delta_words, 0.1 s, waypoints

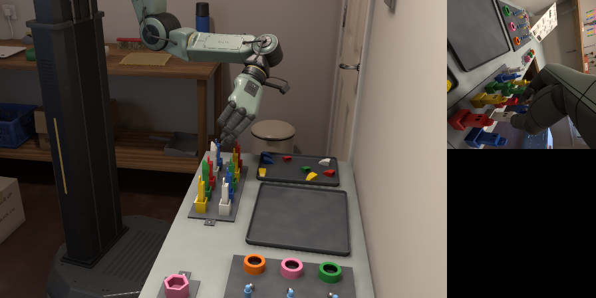R 9 493 1122, -55 83 -5, -1 -6 -100, 13, tips 20 33 149, 20 79 150, 8 52 88, -13 49 79. Base. Camera 617, 0 42 91, 100 -1 0

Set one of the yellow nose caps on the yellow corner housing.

R right 20 away 1 tipaway 2 ccw 19 tipright 12 open 1t500500500i500500500m500500501r500500501 B500500500
